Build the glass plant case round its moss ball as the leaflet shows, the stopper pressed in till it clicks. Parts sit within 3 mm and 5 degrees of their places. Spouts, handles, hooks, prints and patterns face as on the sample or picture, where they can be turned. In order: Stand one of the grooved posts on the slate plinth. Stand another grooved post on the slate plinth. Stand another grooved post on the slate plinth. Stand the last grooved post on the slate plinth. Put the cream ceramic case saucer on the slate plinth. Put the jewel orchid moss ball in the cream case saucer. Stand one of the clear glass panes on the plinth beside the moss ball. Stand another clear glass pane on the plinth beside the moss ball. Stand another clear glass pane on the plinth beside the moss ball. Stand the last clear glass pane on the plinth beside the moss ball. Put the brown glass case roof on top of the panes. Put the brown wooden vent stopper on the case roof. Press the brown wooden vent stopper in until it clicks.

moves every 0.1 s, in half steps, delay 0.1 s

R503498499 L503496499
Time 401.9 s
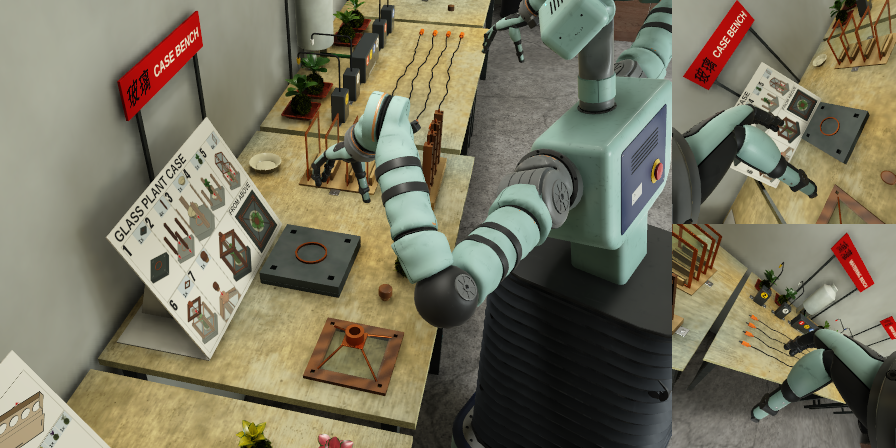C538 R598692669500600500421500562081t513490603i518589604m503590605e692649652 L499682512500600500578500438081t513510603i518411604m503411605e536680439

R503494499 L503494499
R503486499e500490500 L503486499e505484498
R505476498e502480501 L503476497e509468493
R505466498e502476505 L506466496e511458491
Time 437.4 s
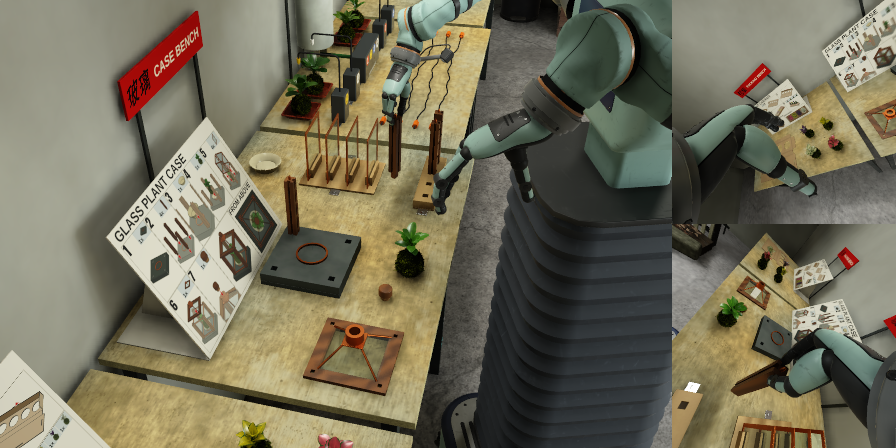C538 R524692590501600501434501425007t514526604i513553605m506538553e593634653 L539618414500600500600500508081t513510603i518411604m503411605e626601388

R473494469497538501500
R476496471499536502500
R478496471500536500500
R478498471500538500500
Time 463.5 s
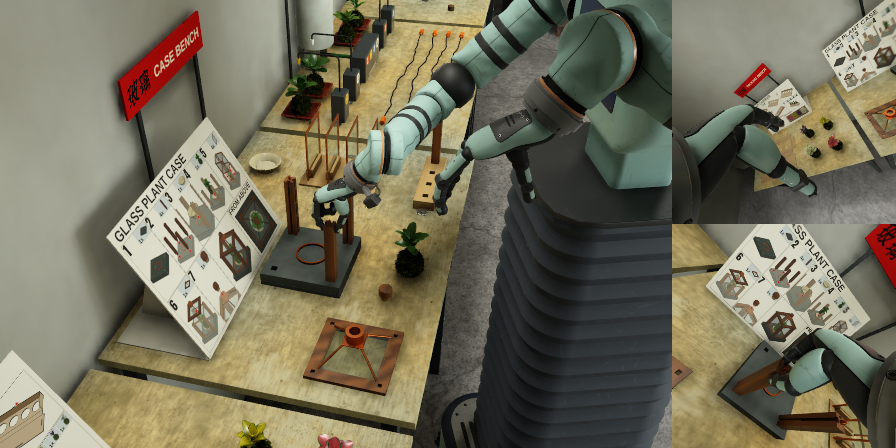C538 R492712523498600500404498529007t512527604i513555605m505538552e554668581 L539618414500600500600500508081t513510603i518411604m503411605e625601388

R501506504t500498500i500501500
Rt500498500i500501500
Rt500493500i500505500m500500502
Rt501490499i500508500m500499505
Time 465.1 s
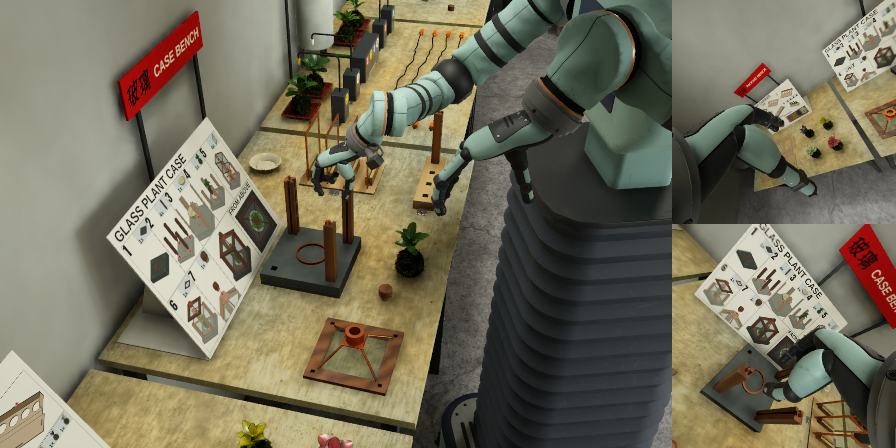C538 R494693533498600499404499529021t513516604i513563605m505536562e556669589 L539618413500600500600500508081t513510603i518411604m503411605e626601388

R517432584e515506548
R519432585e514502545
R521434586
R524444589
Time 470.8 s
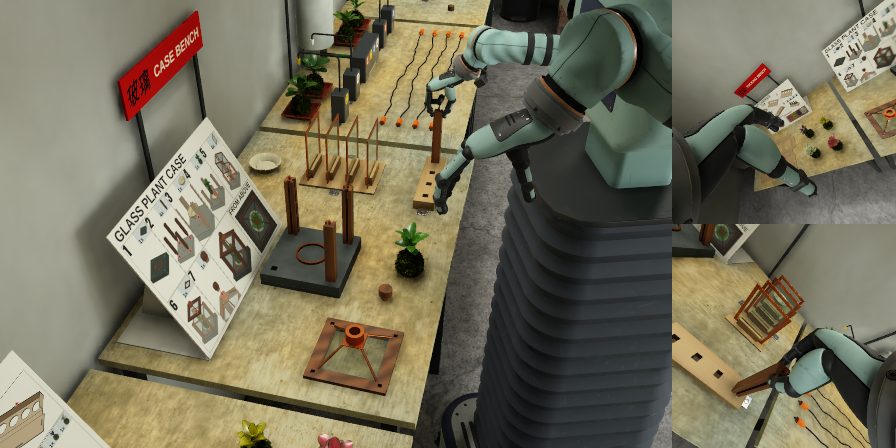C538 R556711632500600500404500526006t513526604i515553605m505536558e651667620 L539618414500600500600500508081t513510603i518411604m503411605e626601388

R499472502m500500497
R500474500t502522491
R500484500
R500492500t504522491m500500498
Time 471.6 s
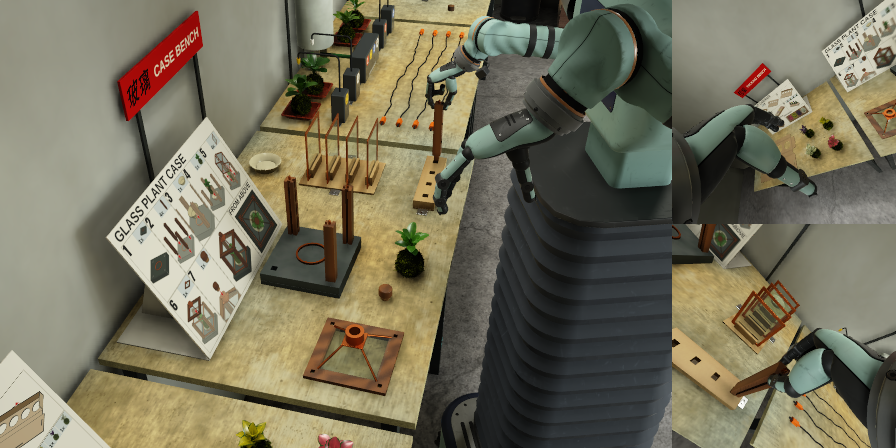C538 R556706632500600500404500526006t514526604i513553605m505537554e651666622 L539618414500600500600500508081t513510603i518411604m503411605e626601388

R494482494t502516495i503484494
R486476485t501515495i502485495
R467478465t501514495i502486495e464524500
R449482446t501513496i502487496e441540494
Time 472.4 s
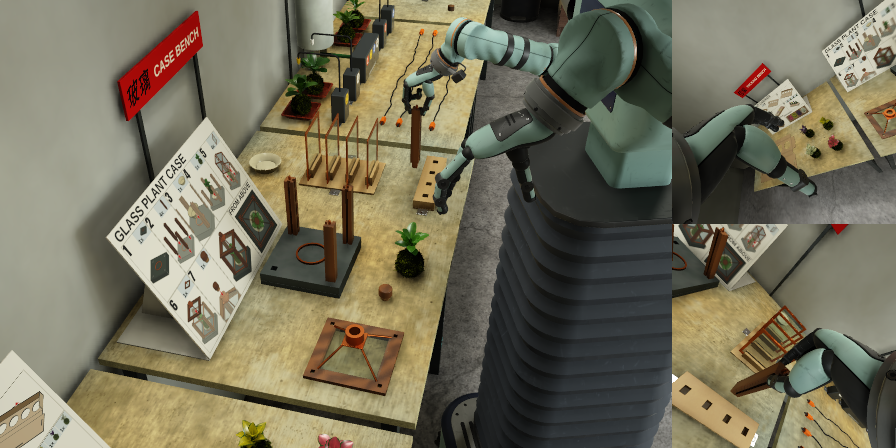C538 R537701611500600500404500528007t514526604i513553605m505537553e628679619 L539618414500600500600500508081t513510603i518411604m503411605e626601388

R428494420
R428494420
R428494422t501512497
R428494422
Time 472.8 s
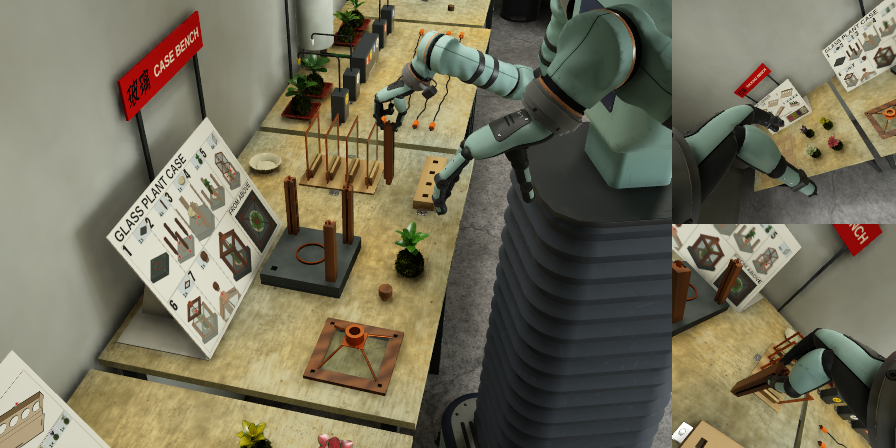C538 R520700594501600500404501528007t514526604i513553605m505537553e607686608 L539618414500600500600500508081t513510603i518411604m503411605e626601388

R428496420
R428496422
R428494422
R428494422e418482463
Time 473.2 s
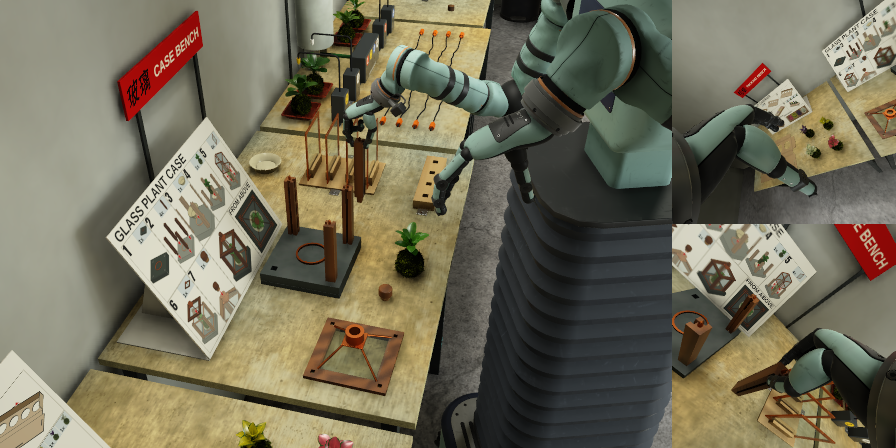C538 R503700576501600500404501528007t514525604i513553605m505537553e588686595 L539618414500600500600500508081t513510603i518411604m503411605e626601388

R429496423e415472477
R429496423e414466479
R429496425497502501500e416458473
R429496425e417450471
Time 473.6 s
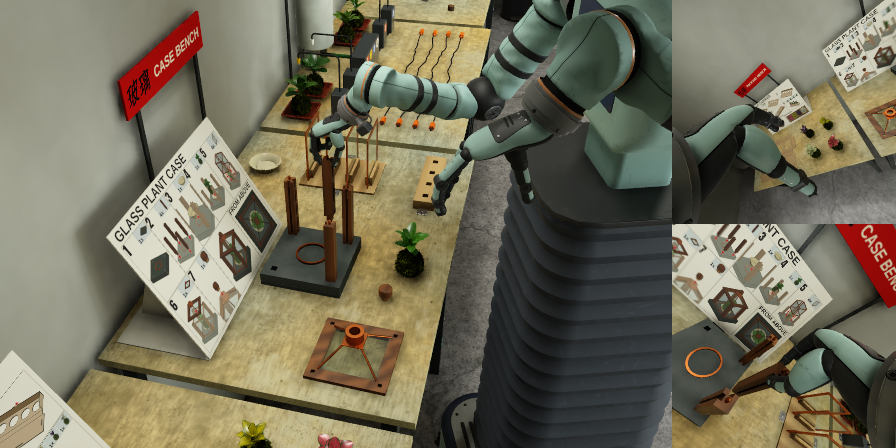C538 R486700557501600500404501528007t514525604i513553605m505537553e568679589 L539618414500600500600500508081t513510603i518411604m503411605e626601388

R429494423e417442469
R431494425e419434466
R432496428e428432452
R436498434
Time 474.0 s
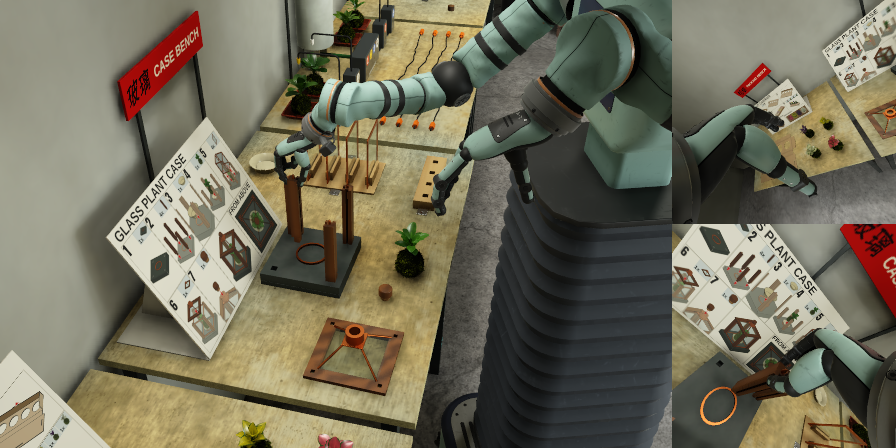C538 R470699540501600500404501529007t514525604i513553605m505537553e551664580 L539618413500600500600500508081t513510603i518411604m503411605e626601388

R452500449
R469504468
R486510487
R498512499
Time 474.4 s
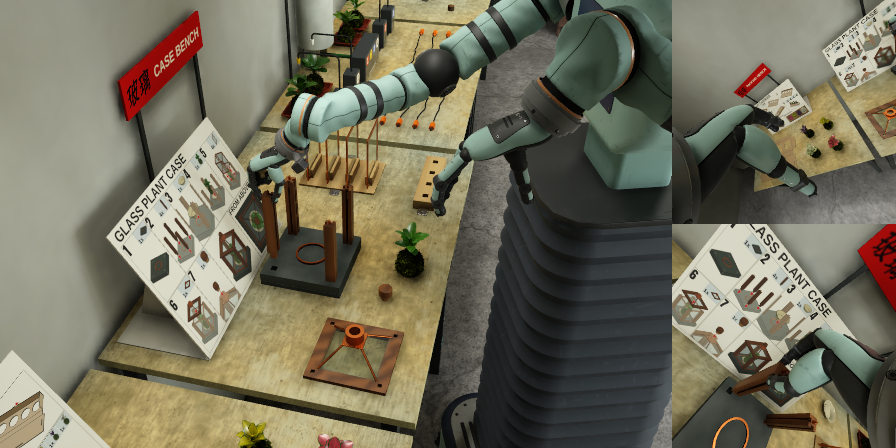C538 R462701531501600500404501529007t514525604i513553605m505537553e545655570 L539618413500600500600500508081t513510603i518411604m503411605e626601388

R502510505
R502510505
R501506503
R502500501
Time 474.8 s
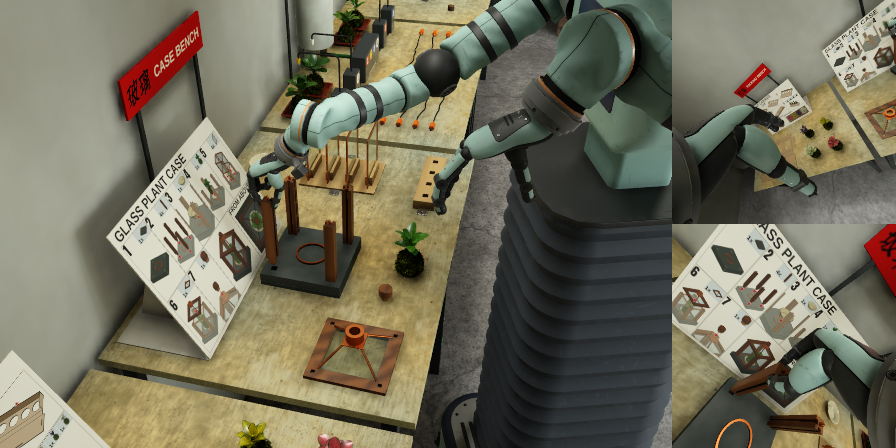C538 R462703531500600499404501528007t514525604i513553605m505537553e545655570 L539618414500600500600500508081t513510603i518411604m503411605e626601388

hold
hold
hold
Rt500512496i502489496
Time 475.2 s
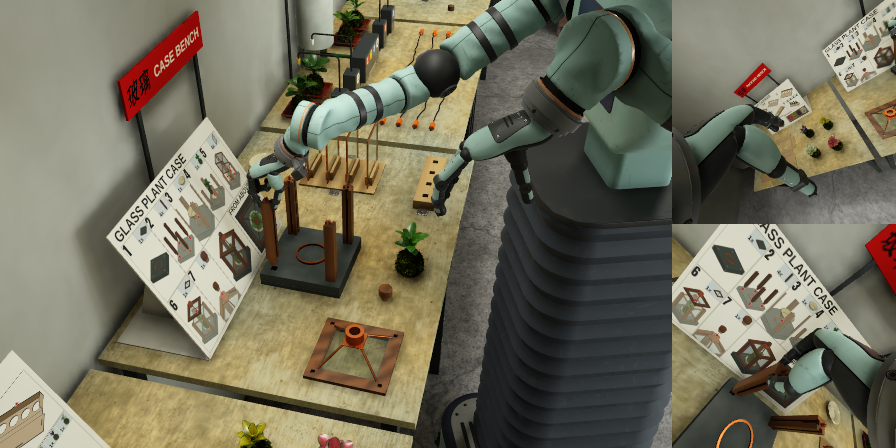C538 R462703531500600499404501528007t514525604i513553605m505537553e545655570 L539618413500600500600500508081t513510603i518411604m503411605e626601388

hold
hold
hold
hold
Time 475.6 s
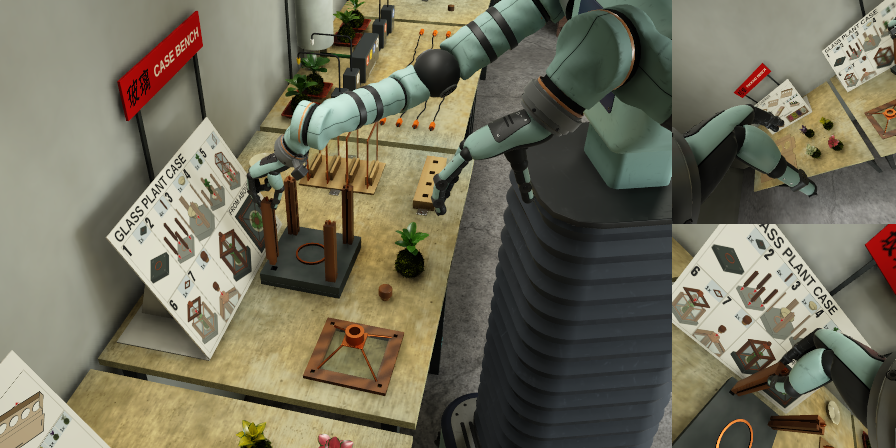C538 R462703531500600499404501528007t513526604i513553605m505537553e545655570 L539618414500600500600500508081t513510603i518411604m503411605e626601388

hold
R503496503
R505496504
R505496504
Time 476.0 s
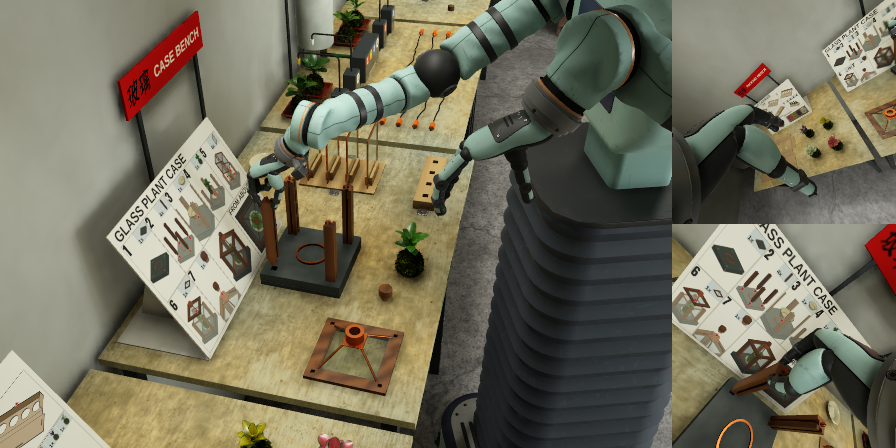C538 R462703531500600499404501528007t513526604i513553605m505537553e545656570 L539618414500600500600500508081t513510603i518411604m503411605e626601388

hold
hold
R502502501502500501500
R502506501504500501500
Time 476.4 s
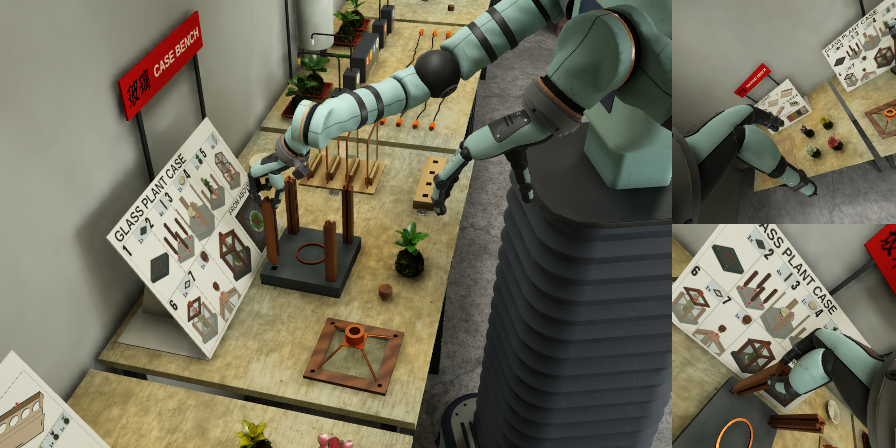C538 R462704531500600500404500528007t513526604i513553605m505537553e545656570 L539618414500600500600500508081t513510603i518411604m503411605e626601388

R502512501
R504516501502500501500
R504514501
R502512501
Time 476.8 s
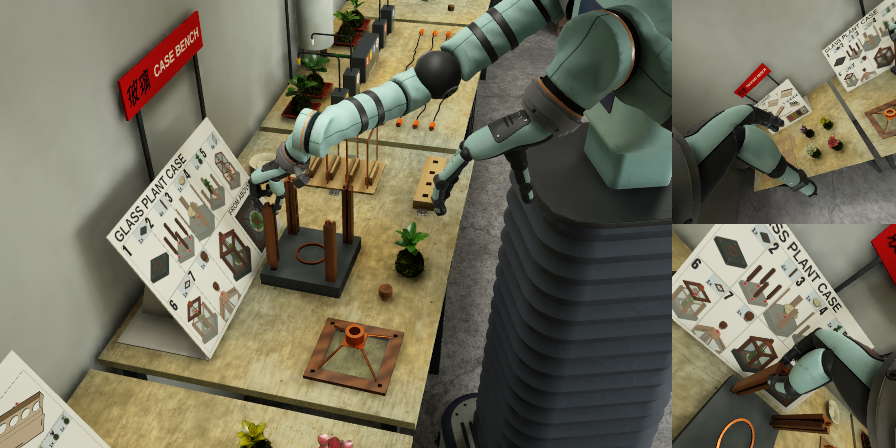C538 R462707531500600502404499528007t513526604i513553605m505537553e545656568 L539618413500600500600500508081t513510603i518411604m503411605e626601388

R501506503
hold
hold
hold
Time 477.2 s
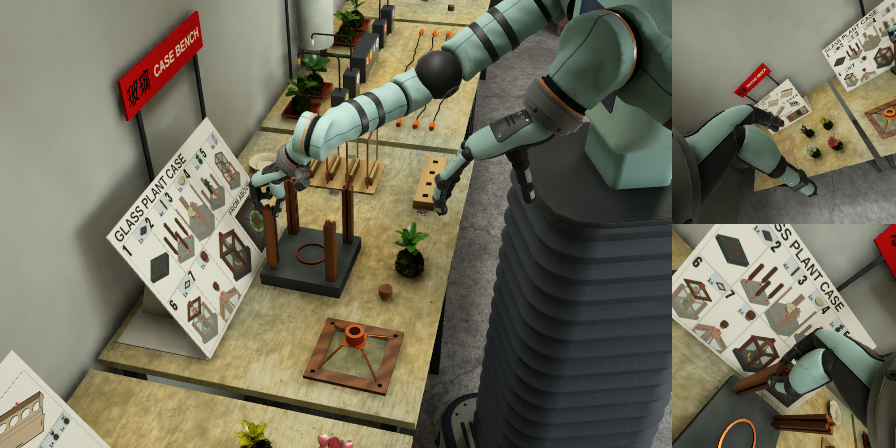C538 R462708531499600501404499528007t513526604i513553605m505537553e545655568 L539618414500600500600500508081t513510603i518411604m503411605e626601388

R503510503t502519493i503481493
R503518503t503528487i505472487
R503526503t504529487i506472486
R502532505
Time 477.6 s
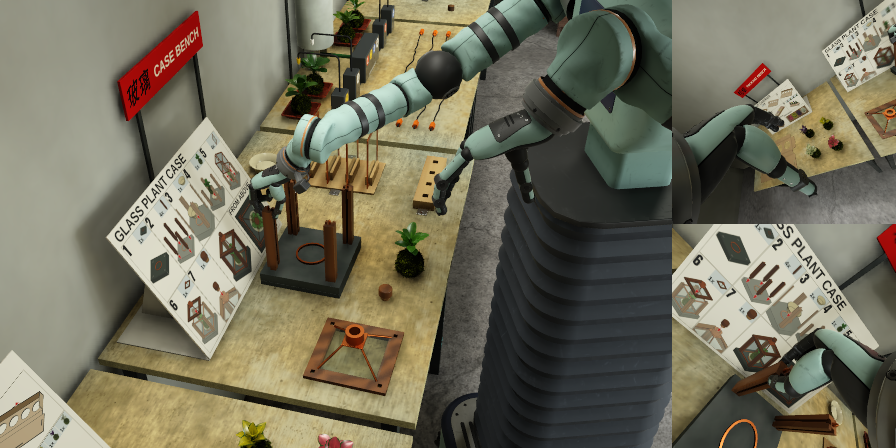C538 R462710531499600502404499528006t513527604i513553605m505537553e545655567 L539618414500600500600500508081t513510603i518411604m503411605e625601388

R502528505
R502520505
R501508504
R503498503
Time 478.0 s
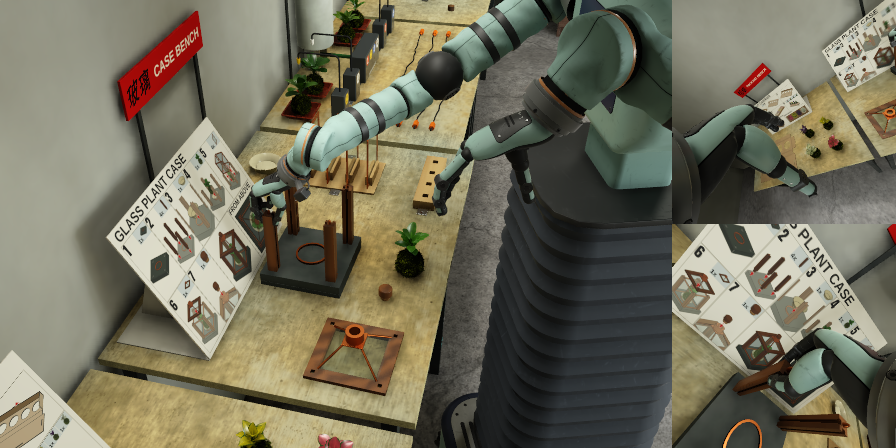C538 R462713531499600502404499528006t513526604i513552604m505537553e545655566 L539618413500600500600500508081t513510603i518411604m503411605e625601388

hold
hold
hold
R503504503
R503508503
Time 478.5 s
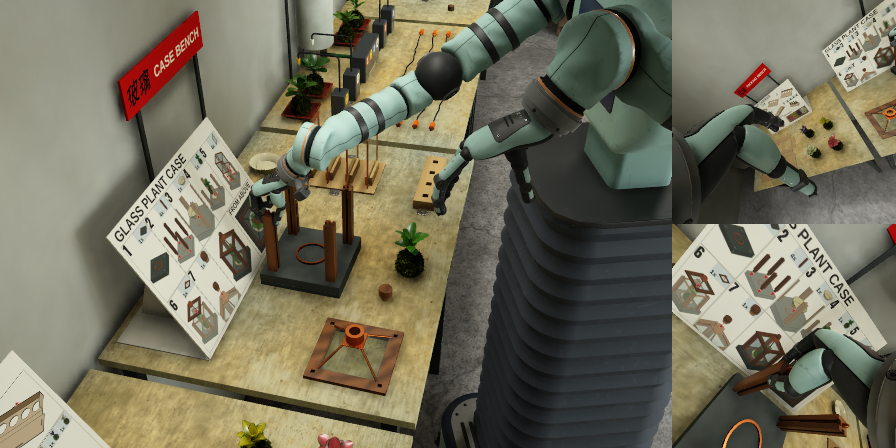C538 R462713531499600502404499528006t513526604i513552604m505537553e545655566 L539618414500600500600500508081t513510603i518411604m503411605e626601388

R505514504
R505518504
hold
R502510505
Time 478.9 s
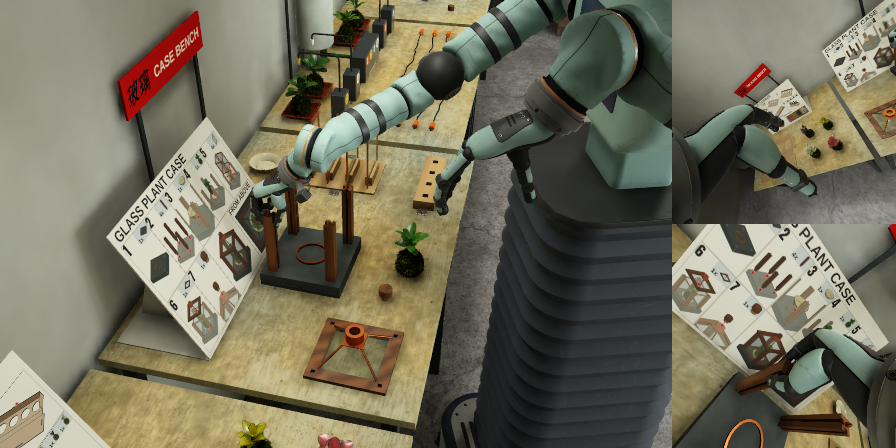C538 R462714531499600502404499528006t513527604i513553604m505538553e545655565 L539618414500600500600500508081t513510603i518411604m503411605e625601388

R502506505
R503504503
R503504503
hold
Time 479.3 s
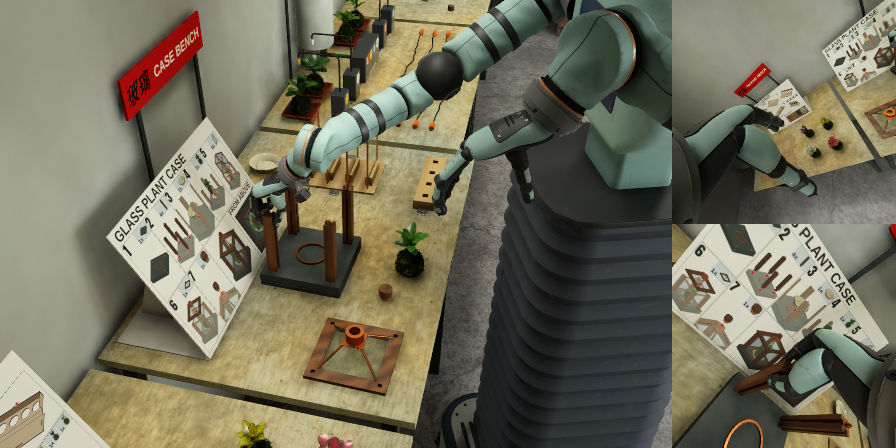C538 R462714531499600502404499528006t513527604i513553604m505537553e545655566 L539618414500600500600500508081t513510603i518411604m503411605e625601388

hold
Rt501515495i503485495
Rt500499500i500499500
Ri500501500
Rt500499500i500501500
Rt500499500i500502500
R503498503t500498500i500502500
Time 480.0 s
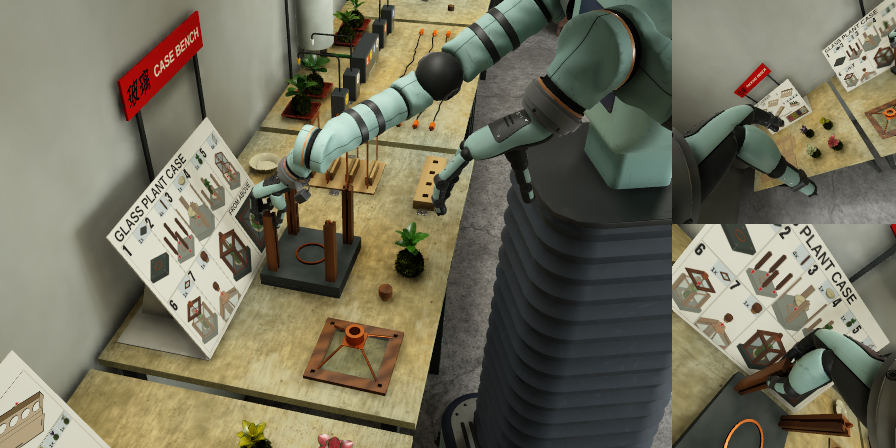C538 R462715531500600502404499528010t513524604i513555605m505538553e546655566 L539618414500600500600500508081t513510603i518411604m503411605e626601388

Rt500491500i500508500m500499504
Rt500492500m500500506
Rt500494500i500504500m500499508
Rm500500506
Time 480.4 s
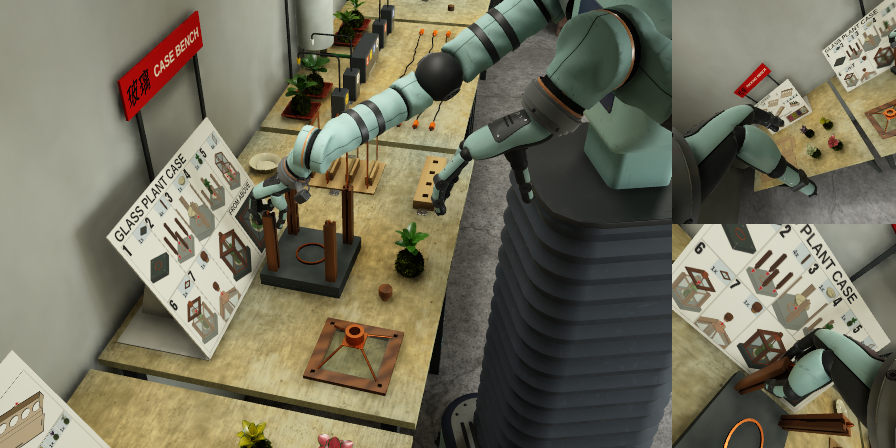C538 R462715531500600502404499528020t513517604i513562605m505537557e546655566 L539618414500600500600500508081t513510603i518411604m503411605e626601388

R501496503m500499506
R501492503m500501505
R501478503m500501504
R502460501
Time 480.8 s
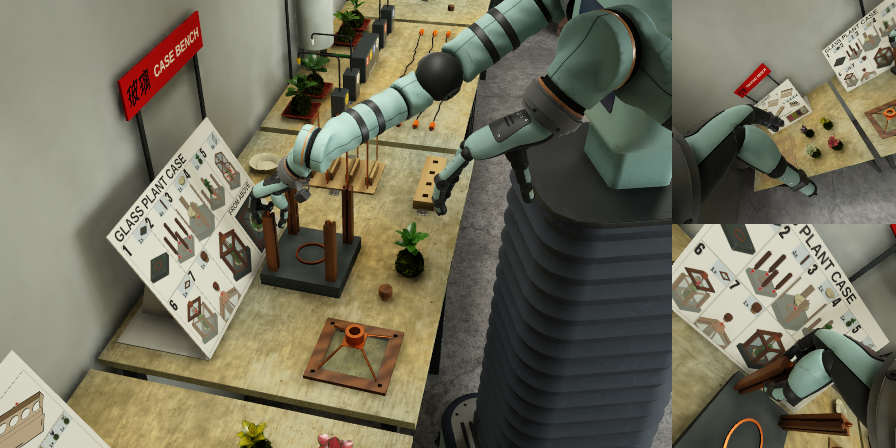C538 R462714531500600501404499528021t513516604i513562605m505536564e546656567 L539618414500600500600500508081t513510603i518411604m503411605e626601388

R503444499m500500499
R501430492m500500498e490486505
R497422478
R493416459
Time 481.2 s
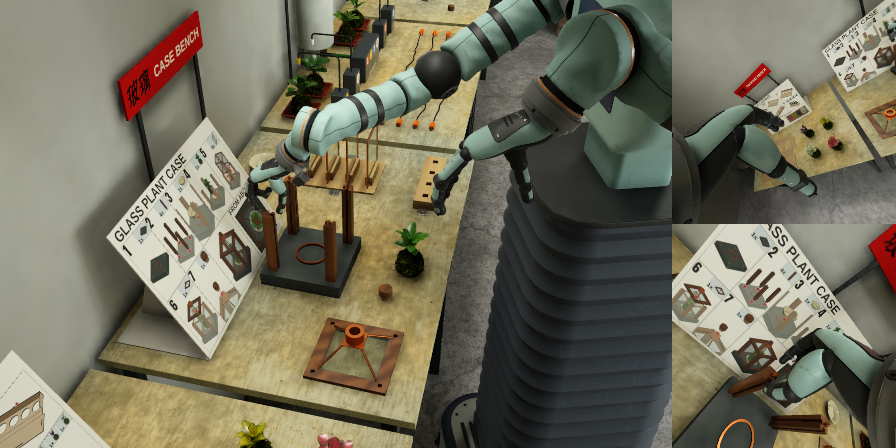C538 R462701530500600501404499528021t513516604i513562605m505537563e544653567 L539618414500600500600500508081t513510603i518411604m503411605e626601388

R490416450
R489422452
R492440463
R496462480
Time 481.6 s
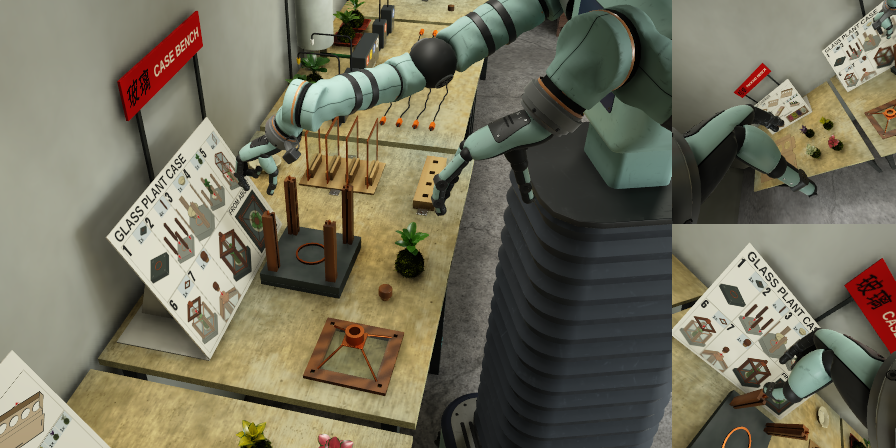C538 R459684519500600501404499528021t513516604i513562605m505537563e540642558 L539618413500600500600500508081t513510603i518411604m503411605e626601388

R500480494
hold
hold
R503496503
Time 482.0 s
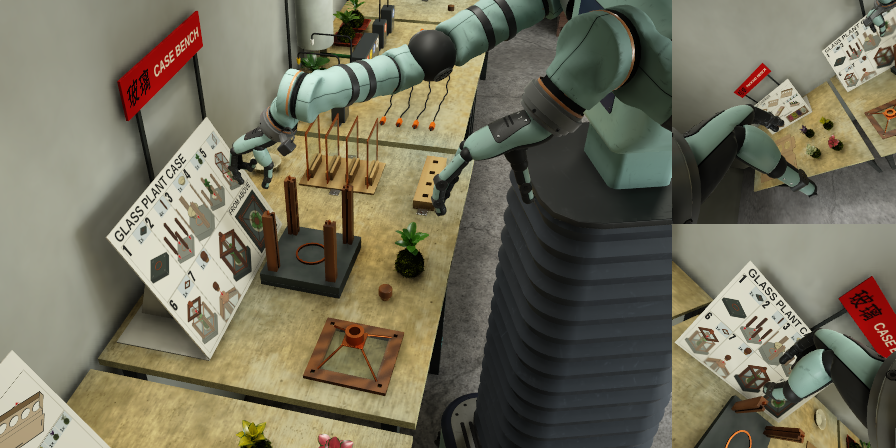C538 R458681517500600501404499528021t513516604i513562605m505537563e540640556 L539618414500600500600500508081t513510603i518411604m503411605e626601388

hold
hold
R503500503 L503500503
R503508503e500510494 L503508503e498514499
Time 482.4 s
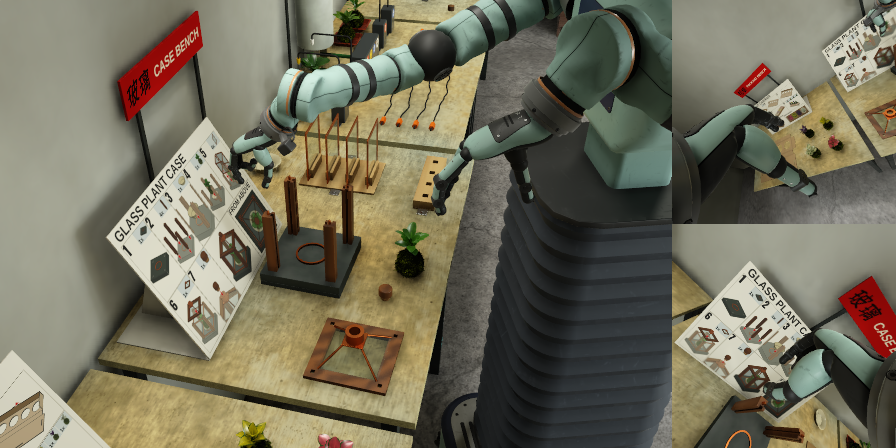C538 R459680517500600502404499528021t513516604i513562605m505537563e540640557 L539618413500600500600500508081t513510603i518411604m503411605e626601388

R501520503e503528491 L503520503e496530499
R501534503e503544491 L501532503e494542498
R501544503e503550491 L499540502e494548498
R502546501e503550491 L501546503e496550499
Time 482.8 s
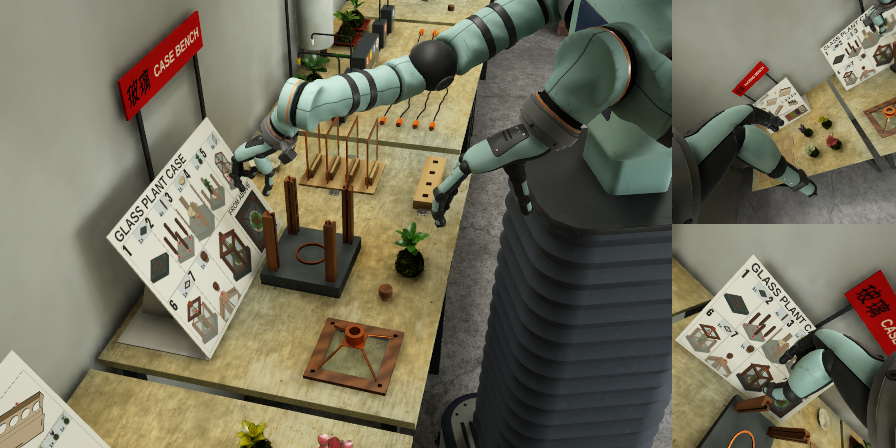C538 R458687517500600501404500528021t513516604i513562605m505537563e541649555 L539625414500600500600500508081t513510603i518411604m503411605e625610388

R503540503500500500500e503548492 L501540503e496548499
R503532503e500544494 L503532503e494542498
R503530503e500542494 L503528503e496538501
R503532503e500544494 L503532503e496540499
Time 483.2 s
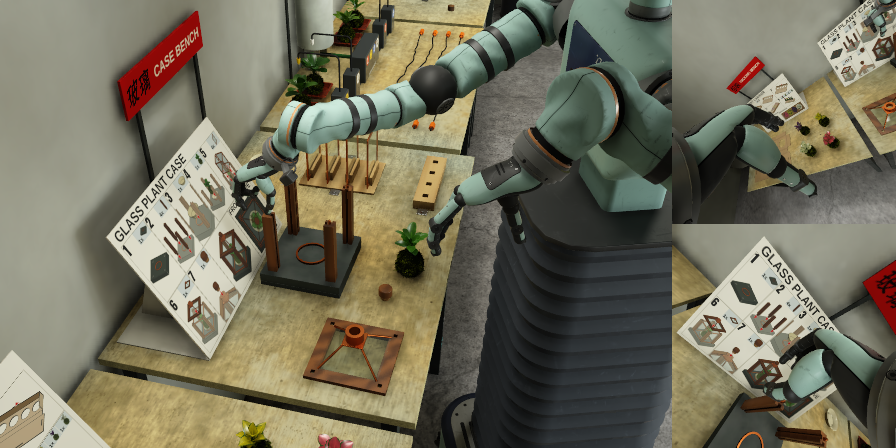C538 R458697517500600502404500528021t513516604i513562605m505537563e542660554 L538635413500600500600500508081t513510603i518411604m503411605e624620387

R503532503e498544495 L503532503e494542498
R502532501e498544495 L501530503e494542500
R502534501500500500500e498546493 L501532503e494544500
R503532503e498548493 L501532503e494544500
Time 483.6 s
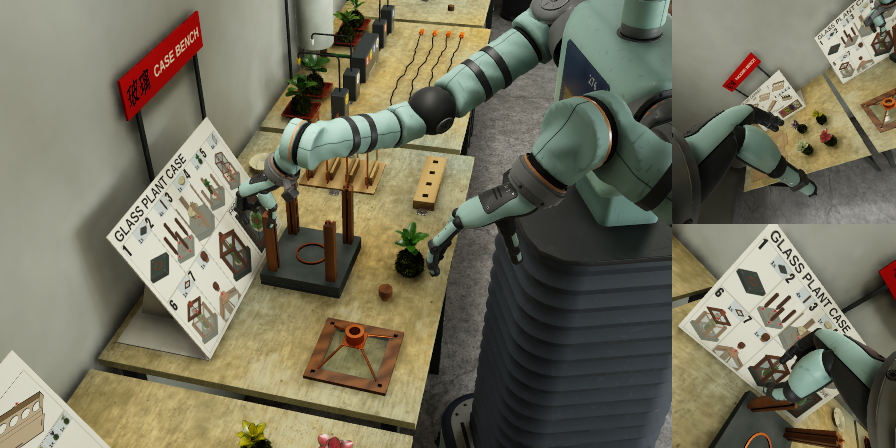C538 R458705517500600501404500528021t513516604i513562605m505537563e542671553 L538643414500600500600500508081t513510603i518411604m503411605e623630387

R503532503e501548492 L503532503e494544500
R503534503e501546492 L503534503e494544498
R504530501e499544491 L503530503e494540500
R502530501e499546491 L503530503e494540500
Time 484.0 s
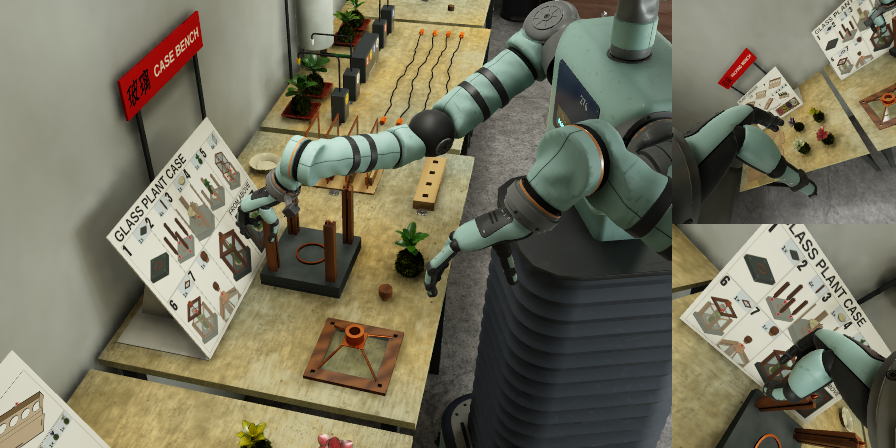C538 R459714517500600501404500528021t513516604i513562605m505537563e542682552 L538651414500600500600500508081t513510603i518411604m503411605e622639387

R501534503e500550487 L503532503e494544500
R501532503e503552486 L504532501e492546499
R503524503e501550484 L504526501e492542499
R504512501e502542482 L503516503e492532499
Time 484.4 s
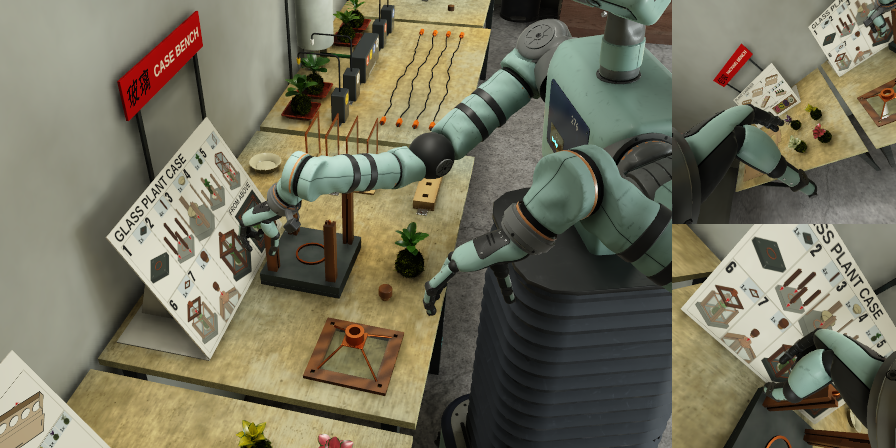C538 R458721517501600501404500528021t513516604i513562605m505537563e543694549 L538659414500600500600500508081t513510603i518411604m503411605e621650387

R503500503e503518484 L505502504
hold
hold
hold
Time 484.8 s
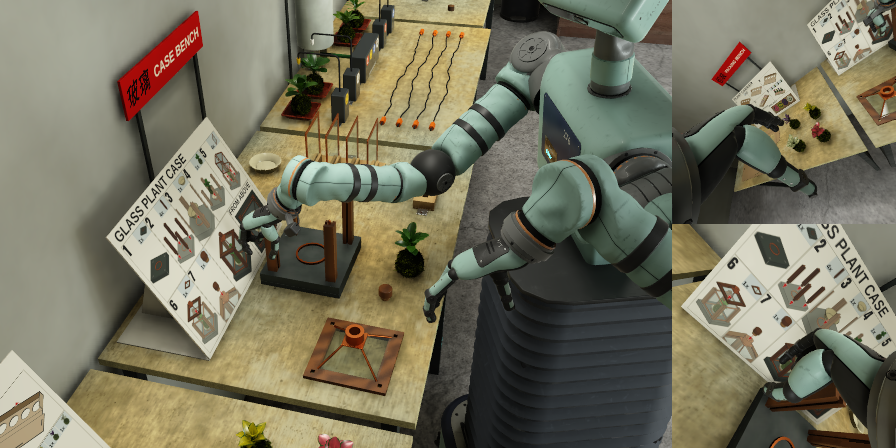C538 R458722517500600501404500528021t513516604i513562605m505537563e543697547 L539660414500600500600500508081t513510603i518411604m503411605e621651387

hold
Rt499501500i500501500
Rt499498501i500505501m500500503
Rt499490502i501513502m499503518
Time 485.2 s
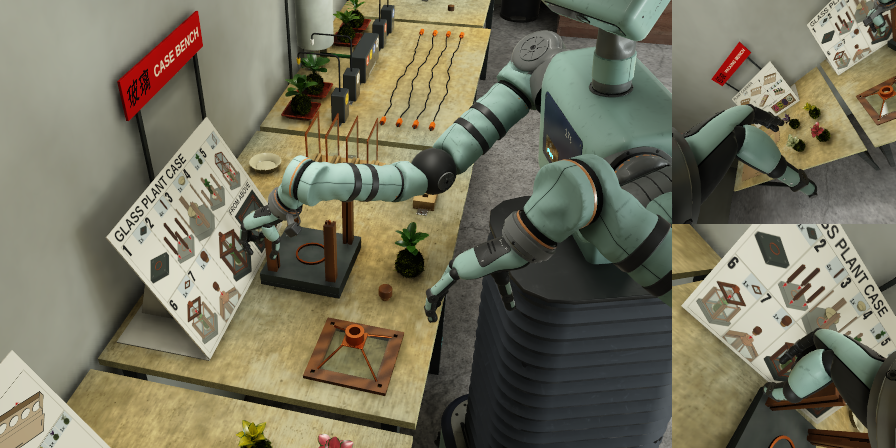C538 R459722517500600501404500528021t513516604i513562605m505537563e543697547 L539660414500600500600500508081t513510603i518411604m503411605e621651387

Rt500480501i503519501m498522536
Rt500477499i505520499m498543538
Rt501483497i504515497m499545524
Rm500534508
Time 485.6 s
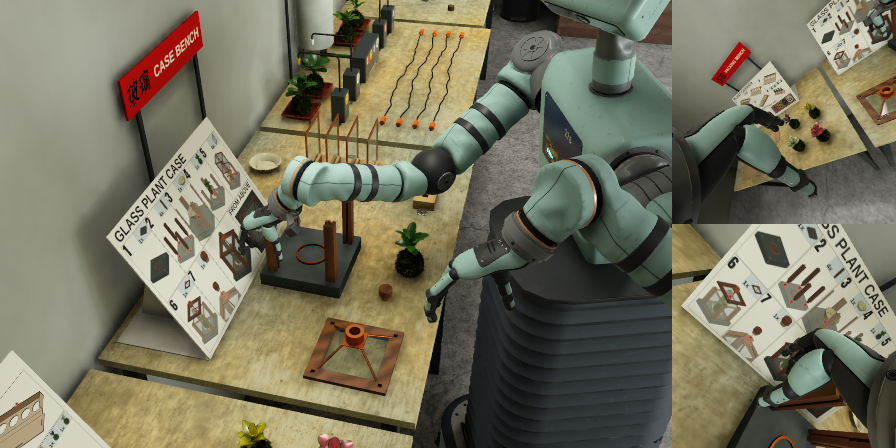C538 R459722517500600501404500528066t512495605i516584606m503564603e543697547 L539660414500600500600500508081t513510603i518411604m503411605e621651387

Rm500517500
Rm500508499
hold
hold
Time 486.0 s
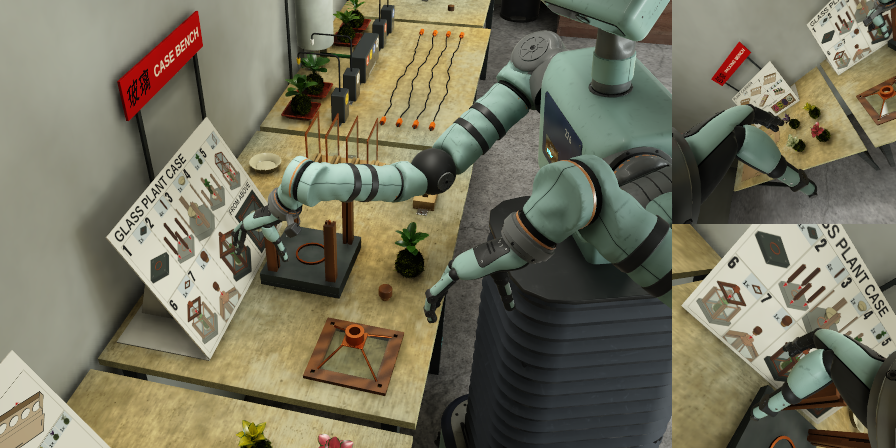C538 R459722517500600502404500528081t513490603i518586605m503589605e543697547 L539660414500600500600500508081t513510603i518411604m503411605e621651387

hold
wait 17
R502490507
R501482515e495498509
R502464532502500501500e486498521
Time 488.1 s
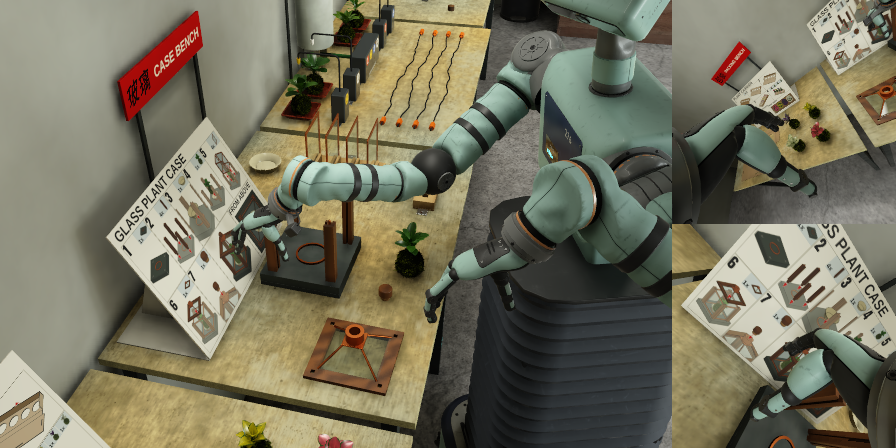C538 R459721518500600501404500528081t513490603i518586605m503590605e543697548 L539660414500600500600500508081t513510603i518411604m503411605e621651387

R500444549504500499500e478496533
R501430564507500498500e471490541
R500422572507498498500e467482546
R499424576507498498500e468478548
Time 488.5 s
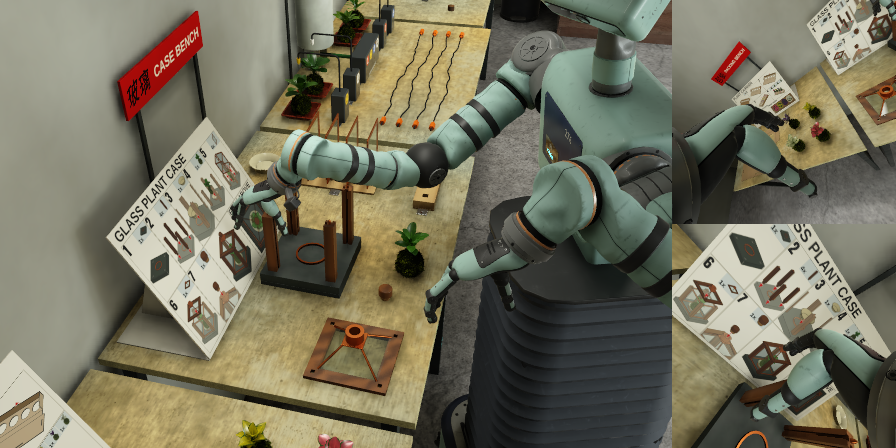C538 R458709529501600505404499528081t513490603i518587605m503590605e538696557 L539660414500600500600500508081t513510603i518411604m503411605e621651387

R499434582508500496500e473482541
R496454592508500496500e482492540
R493474599507500498500e488502547
R493488606505500498500e494506555
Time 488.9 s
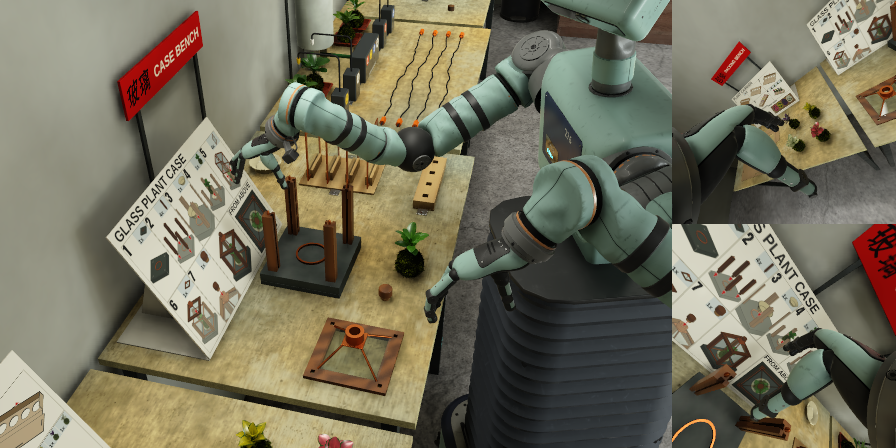C538 R457697548502599511404499527081t513490603i518587605m503590605e534694567 L539660414500600500600500508081t513510603i518411604m503411605e621651387

R494496610505500498500e496506562
R493496612504500499500e497504571
R494498610504500499500e498500573
R492498609
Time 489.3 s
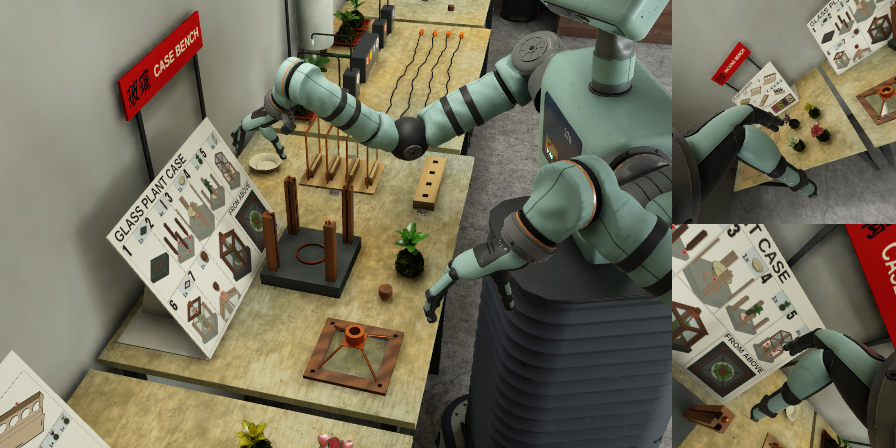C538 R456696572504599514404500527081t513490603i518587605m503590605e533695582 L539660414500600500600500508081t513510603i518411604m503411605e621652387

R490500609
R491504607
R492514603502500501500
R492532597504500499500
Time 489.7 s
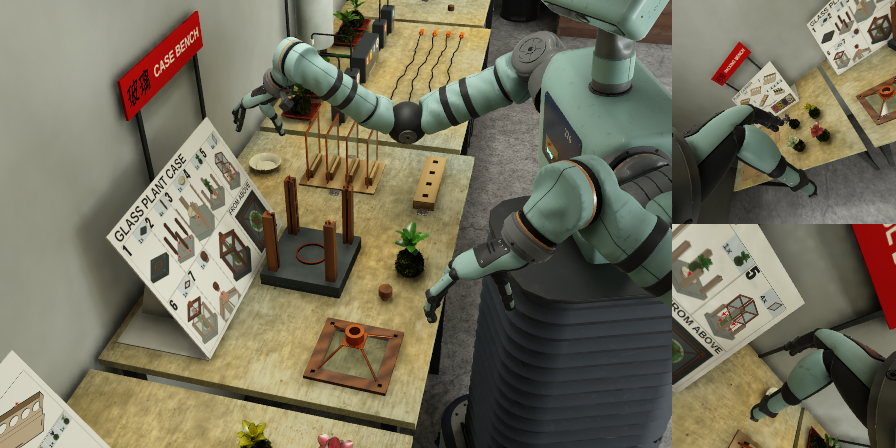C538 R453697596504599515404500527081t513490603i518587605m503590605e535694597 L539660414500600500600500508081t513510603i518411604m503411605e621652387

R491550588504498499500
R491562581504498499500
R492570580506500500500
R490574579506500500500
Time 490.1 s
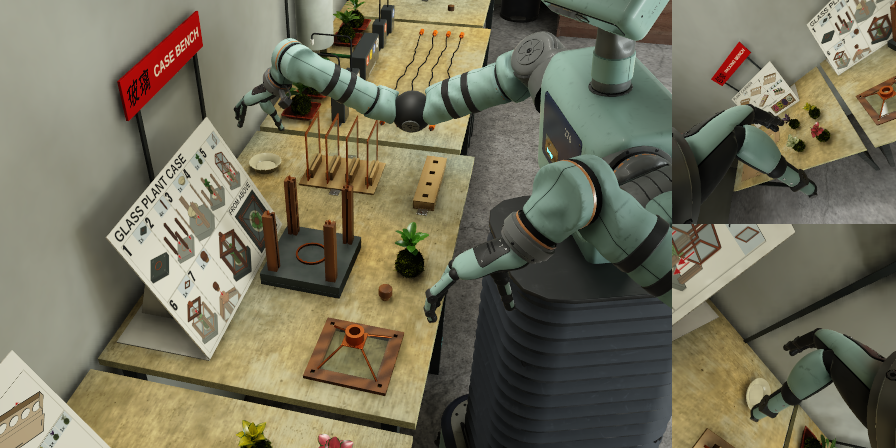C538 R451710616505598518403500526081t513490603i518588605m503590605e539695608 L539660414500600500600500508081t513510603i518411604m503411605e621652387

R490574577507498498500
R492570571506498500500
R493566563506500500500
R494558547
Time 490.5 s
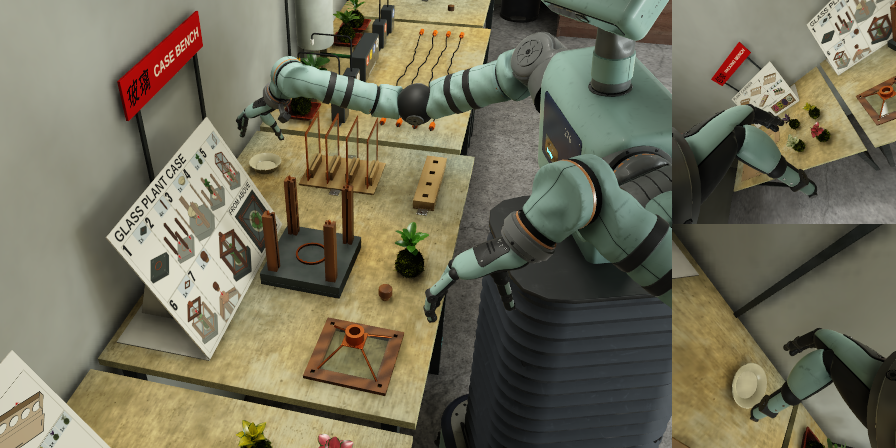C538 R449726633506597523403500525081t513490603i518588605m503590605e541694613 L539660414500600500600500508081t513510603i518411604m503411605e621652387

R497546527504500501500
R501528511
R502514501
hold
